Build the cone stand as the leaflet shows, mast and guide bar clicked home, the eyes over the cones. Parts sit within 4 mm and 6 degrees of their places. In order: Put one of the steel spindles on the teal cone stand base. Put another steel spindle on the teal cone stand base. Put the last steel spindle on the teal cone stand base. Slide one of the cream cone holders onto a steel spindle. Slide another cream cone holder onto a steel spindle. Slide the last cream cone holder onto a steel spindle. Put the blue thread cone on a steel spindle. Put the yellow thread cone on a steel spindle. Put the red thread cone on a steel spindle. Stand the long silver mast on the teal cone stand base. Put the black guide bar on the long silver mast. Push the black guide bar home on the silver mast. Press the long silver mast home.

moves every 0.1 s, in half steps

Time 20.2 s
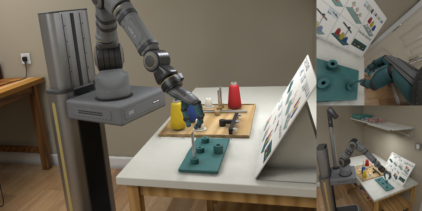C515 R519583518504600495567493426023t513522605i519557606m506557606e459487580

R545456591500492500500
R552458610500486500500
R556464622500482500500
R556468626500480500500
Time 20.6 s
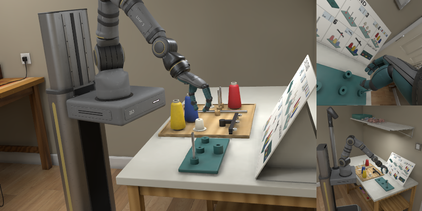C515 R528576536505600495573493432024t513521605i519558606m506558606e461481593

R555474629500478500500
R552478633502476499500
R550484633503476501500
R549488634503476501500
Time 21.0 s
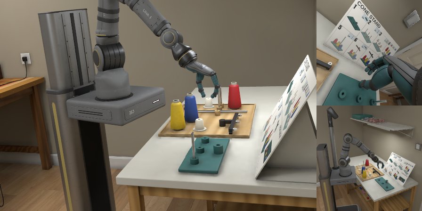C515 R536572558505600496581493442024t513521605i519558606m506558606e460478605

R547492635500474500500
R545494636500474500500
R542500638500474500500
R542504638500474500500
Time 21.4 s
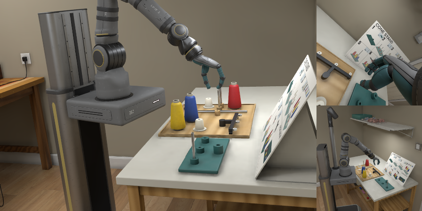C515 R544571581505600496589494455024t513521605i519558606m506558606e459477611

R539508637502474499500
R534510637502474499500
R533512638502476499500
R531516639502476499500
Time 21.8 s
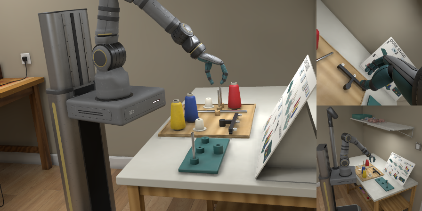C515 R550573604506600497595494469024t513521605i519558606m506558606e460477613

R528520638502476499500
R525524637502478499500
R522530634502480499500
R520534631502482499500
